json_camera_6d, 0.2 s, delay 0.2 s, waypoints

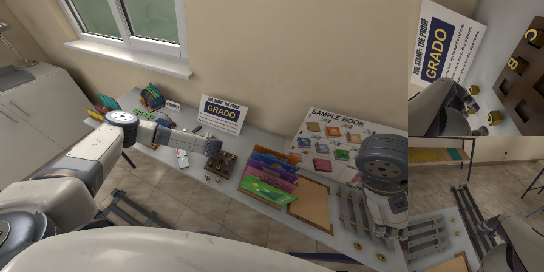R 467 195 384, 31 40 86, 34 80 -49, 96, tips 15 -12 123, 21 106 124, 4 106 125, -13 107 122, -28 104 102. L 14 58 756, -42 37 83, -51 66 -55, 15, tips 15 -26 124, 15 -69 125, 6 -43 74, -10 -40 66, -21 -39 59. Base. Head 10 50. Camera 1427, 0 -64 -77
{"right": {"position": [0.467, 0.195, 0.384], "rotation": [0.887, -0.447, -0.118, 0.339, 0.801, -0.493], "gripper": 0.096, "thumb": [0.015, -0.012, 0.123], "index": [0.021, 0.106, 0.124], "middle": [0.004, 0.106, 0.125], "ring": [-0.013, 0.107, 0.122], "little": [-0.028, 0.104, 0.102]}, "left": {"position": [0.014, 0.058, 0.756], "rotation": [0.749, 0.656, 0.094, -0.508, 0.660, -0.553], "gripper": 0.015, "thumb": [0.015, -0.026, 0.124], "index": [0.015, -0.069, 0.125], "middle": [0.006, -0.043, 0.074], "ring": [-0.010, -0.040, 0.066], "little": [-0.021, -0.039, 0.059]}, "base": [0.000, 0.000, 0.000], "head": [0.166, 0.874]}

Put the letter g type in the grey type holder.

{"right": {"position": [0.467, 0.195, 0.384], "rotation": [0.887, -0.447, -0.118, 0.339, 0.802, -0.492], "gripper": 0.096, "thumb": [0.015, -0.012, 0.123], "index": [0.021, 0.106, 0.124], "middle": [0.004, 0.106, 0.125], "ring": [-0.013, 0.107, 0.122], "little": [-0.028, 0.104, 0.102]}, "left": {"position": [0.014, 0.061, 0.760], "rotation": [0.747, 0.657, 0.097, -0.509, 0.659, -0.554], "gripper": 0.015, "thumb": [0.015, -0.026, 0.124], "index": [0.015, -0.068, 0.125], "middle": [0.006, -0.043, 0.073], "ring": [-0.009, -0.039, 0.066], "little": [-0.021, -0.039, 0.059]}, "base": [0.000, 0.000, 0.001], "head": [0.164, 0.875]}
